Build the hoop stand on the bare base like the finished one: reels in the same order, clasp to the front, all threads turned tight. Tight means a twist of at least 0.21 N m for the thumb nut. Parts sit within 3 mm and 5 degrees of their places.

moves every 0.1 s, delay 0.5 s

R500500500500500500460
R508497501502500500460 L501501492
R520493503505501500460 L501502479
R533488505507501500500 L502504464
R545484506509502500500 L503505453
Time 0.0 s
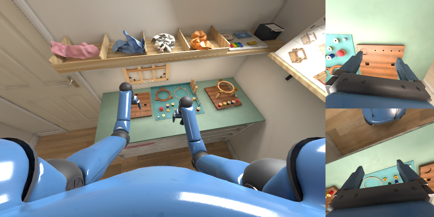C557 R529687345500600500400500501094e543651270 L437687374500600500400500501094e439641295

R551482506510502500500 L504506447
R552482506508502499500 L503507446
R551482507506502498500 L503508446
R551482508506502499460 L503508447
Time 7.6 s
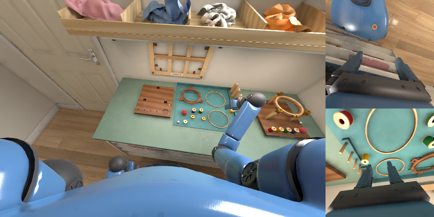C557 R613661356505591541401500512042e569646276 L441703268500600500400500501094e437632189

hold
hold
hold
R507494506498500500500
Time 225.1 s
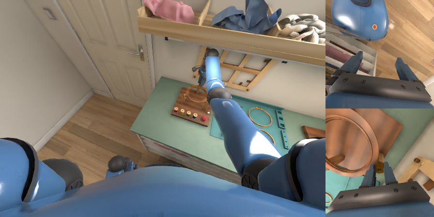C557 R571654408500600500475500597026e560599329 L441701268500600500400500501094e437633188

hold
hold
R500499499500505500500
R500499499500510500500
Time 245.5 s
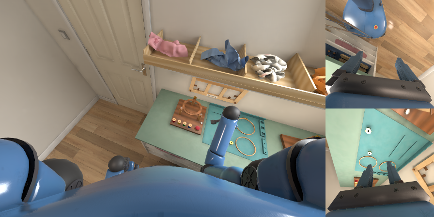C557 R605673325540591508481500598041e552654255 L441702268500600500400500501094e437633189

R525534489497495510500
R527537489497495511500
R527537489497495510500
R527536488497495510500
R526535489497495510500
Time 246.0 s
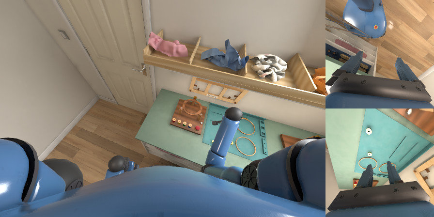C557 R608677324536593508479500598041e553654255 L442702268500600500400500501094e437633188

R525535489497495509500
R524533489497495508500
R520528490497496507500
R514522493498497505500
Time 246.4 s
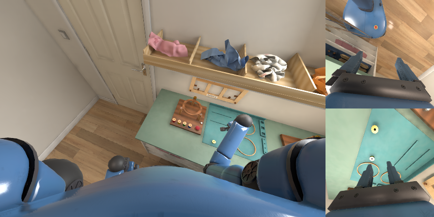C557 R619693319521598506472500596041e557654257 L441701268500600500400500501094e437633188

R508514496499498503500
R504508498
hold
hold
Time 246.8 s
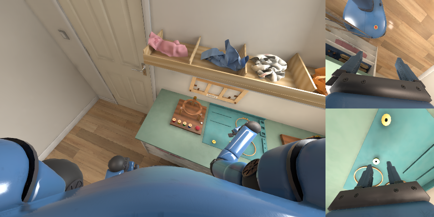C557 R631708314506600502465500594041e566651261 L441701268500600500400500501094e437633188

hold
hold
hold
R500508501
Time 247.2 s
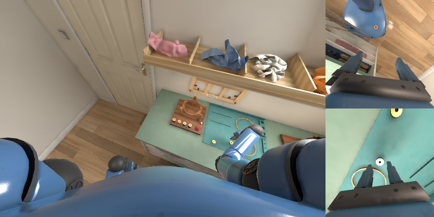C557 R635716312500600500462500592041e571650264 L441701268500600500400500501094e437633188

R500517501
R501519501
R501517500500500500500
R500514500
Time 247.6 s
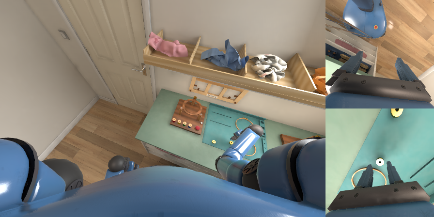C557 R635716312500600500462500592041e571650264 L441701268500600500400500501094e437633188

R499511500
R500506500
hold
hold
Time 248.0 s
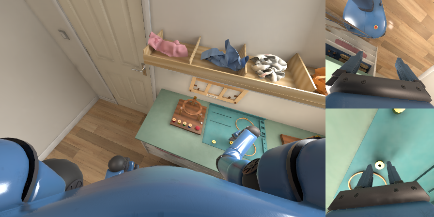C557 R635723312500600500462500592041e572649265 L441701268500600500400500501094e437633188

hold
R499500500500500500477
hold
hold
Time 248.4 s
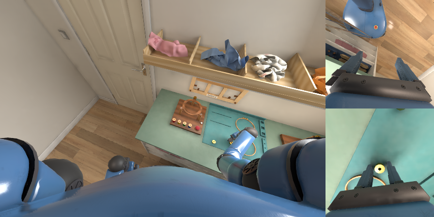C557 R635727312500600500462500592041e573649265 L441701268500600500400500501094e437633188

hold
hold
hold
hold
hold
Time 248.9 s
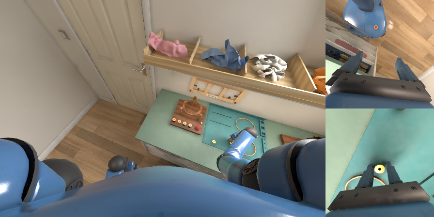C557 R635727312500600500462500592031e573649265 L441701268500600500400500501094e437633188

R496490503500497500500
R491480506500493500500
R484477511500488500500
R478477515500483500500
R475477517499482501500
R475478517499482501500
R476480517500481500500
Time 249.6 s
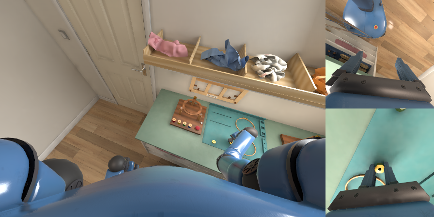C557 R634725313500600500460500592027e572649265 L441701268500600500400500501094e437633188

R475481517501481500500
R475481517500482501500
R475482517500482501500
R476482517500481500500
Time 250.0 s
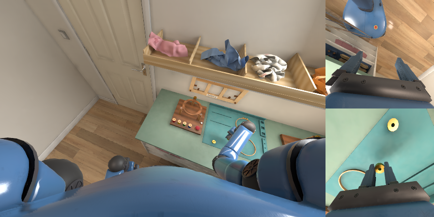C557 R626715319500600500440500580027e568651265 L441701268500600500400500501094e437633189

R476483517500481500500
R476485517500482500500
R475486517500482501500
R475486517500481501500
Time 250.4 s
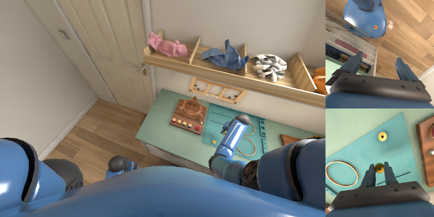C557 R615706327500600500420500560027e564651265 L441701268500600500400500501094e437633188

R476487517500481500500
R476489516500482500500
R475489517500482501500
R475490517500482501500
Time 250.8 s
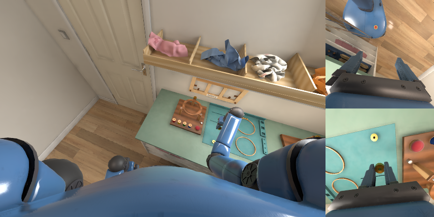C557 R604699334500600500406501535027e562651267 L441701268500600500400500501094e437633188

R475491517500481500500
R476492517501481500500
R476493517501482500500
R475494516500482500500
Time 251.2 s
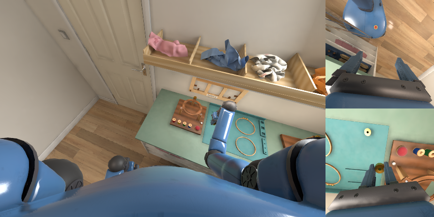C557 R593694342500600500400500507027e560650271 L441701268500600500400500501094e437633188

R475495516500482501500
R475496517500481501500
R476497517500481500500
R476498517500482500500
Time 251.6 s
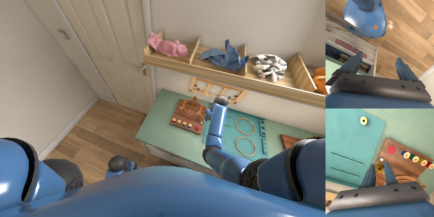C557 R583690350500600500402500478027e558649276 L441701268500600500400500501094e437633188

R475499517500482500500
R475499517501481500500
R475501516500481501500
R476502516500482501500
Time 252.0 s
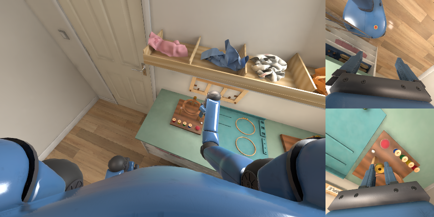C557 R572688357500600500413499451027e556647281 L441701268500600500400500501094e437633188

R476502517500482500500
R475502517500482500500
R475503517501481500500
R476504516501481500500
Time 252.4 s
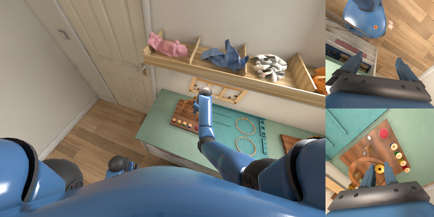C557 R561687365500600500430500428027e552645287 L441701268500600500400500501094e437633188

R476504516500482500500
R479504514500485501500
R483504511500488501500
R490504507501492500500
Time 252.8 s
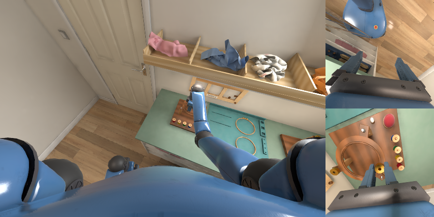C557 R550688373500600499453499412027e549641294 L441701268500600500400500501094e437633188

R495503504501496500500
R498502501500498500500
hold
hold
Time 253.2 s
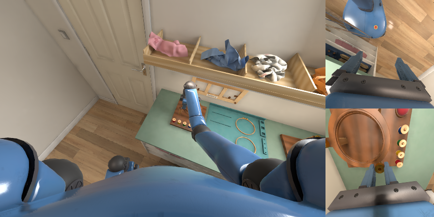C557 R540690380500600499478499402027e545636300 L441701268500600500400500501094e437633188

hold
hold
R500501499
R500503499
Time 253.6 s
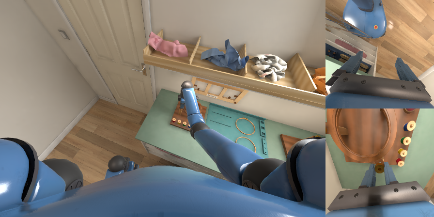C557 R537692382500600500486500401027e543635302 L441701268500600500400500501094e437633188

R500504499
R499504500
R499504500
R500504500
R500505499
R500505500
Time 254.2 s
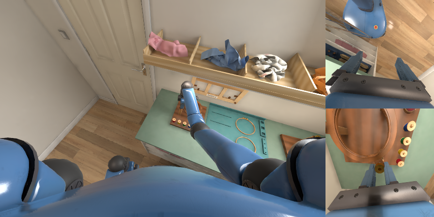C557 R537693382500600500487500401027e543635302 L441701268500600500400500501094e437633188

R500503500
hold
hold
R500501500500522500500 L500500500
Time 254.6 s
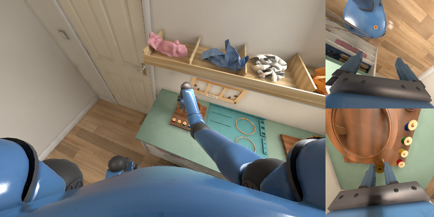C557 R536695382500600500487500401027e543635302 L441701268500600500400500501094e437633188

R500501500500544500500
R500501500500551500500
R501501500500551500500
R501501500500552500500
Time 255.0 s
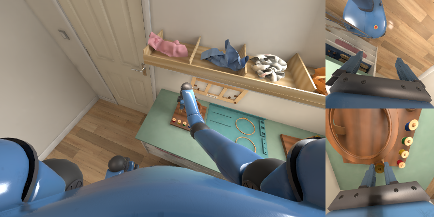C557 R536696382500600500486500401027e543635303 L441701268500600500400500501094e437633189

R500501500500552500500
R500501500500552500500
R500501500500551500500
R501501500500552500500
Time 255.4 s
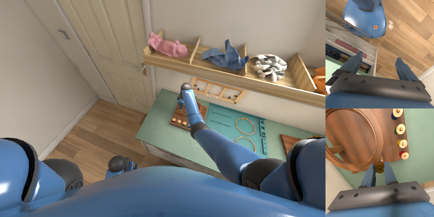C557 R536696382500600500439500420027e543635302 L441701268500600500400500501094e437633188

R501501500499552500500
R501501500499551500500
R500501500500551499500
R500501500500552499500
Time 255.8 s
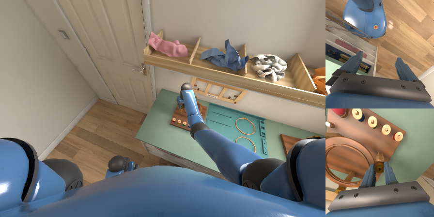C557 R536696382499600500401499487027e543635302 L441701268500600500400500501094e437633188

R501501500500552500500
R501501500500551500500
R501501500499551500500
R500502500499552500500
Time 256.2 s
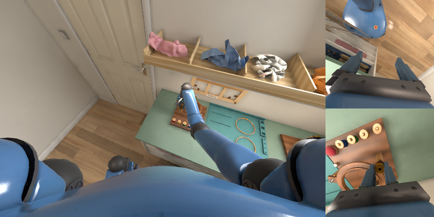C557 R537696382499600500420499560027e544635302 L441701268500600500400500501094e437633188

R500502500500552499500
R500502499500551499500
R501501499500551500500
R501501500500551500500
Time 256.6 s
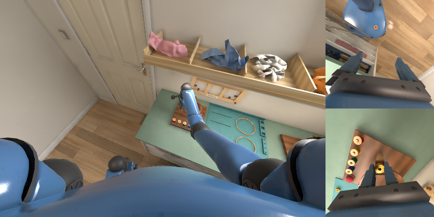C557 R537696382499600500486500599027e544635302 L441701268500600500400500501094e437633189

R501502500499548500500
R500502500499530500500
R500501499500510500500
hold
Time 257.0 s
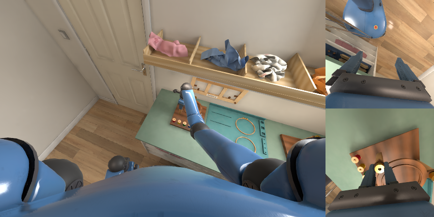C557 R536696382500600500560500580027e543635302 L441701268500600500400500501094e437633189

R500501500500500500500
hold
R500501500500499500510
R500500500500498500509
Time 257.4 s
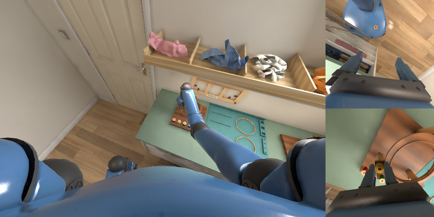C557 R537696382499600500596501528027e543635303 L441701268500600500400500501094e437633189

R500499500500494500500
R500499500500480500500
R500499500500466500500
R500499500500456500500
R500499500500451500500
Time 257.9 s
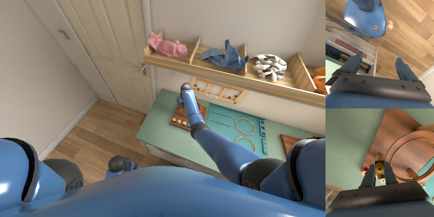C557 R536696382500600500597500526027e543635302 L441701268500600500400500501094e437633189

R500500500500448500500
R500500500500448500500
R500500500500448500500
R500500500500448501500
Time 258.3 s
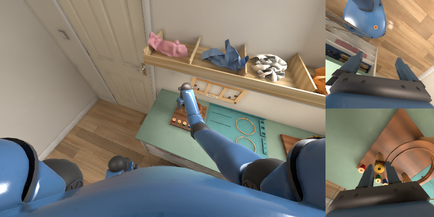C557 R536696382500600500585500553036e543635302 L441701268500600500400500501094e437633188

R500500499500447501500
R500499500500447500500
R500500500500448500500
R500500500500448500500
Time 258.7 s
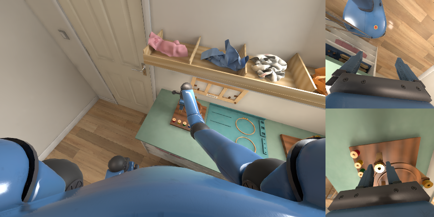C557 R537696382500600500524500597036e543635302 L441701268500600500400500501094e437633188

R500500500500448500500
R500500500500448500500
R500499500500447501500
R500499499500447501500
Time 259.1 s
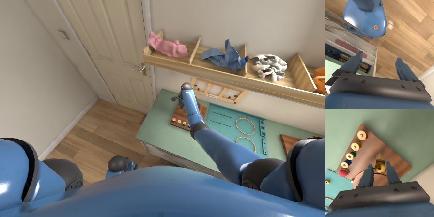C557 R536696382500600499447500585036e543635302 L441701268500600500400500501094e437633188

R500500500501448500500
R500500500501448500500
R500500500500448500500
R500500500500448500500
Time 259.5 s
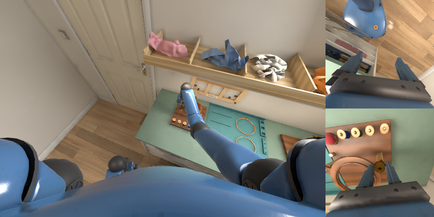C557 R537696382500600499403500522036e543635302 L441701268500600500400500501094e437633188

R500500500500448500500
R500500499500448500500
R500499500500448500500
R500499500500448500500
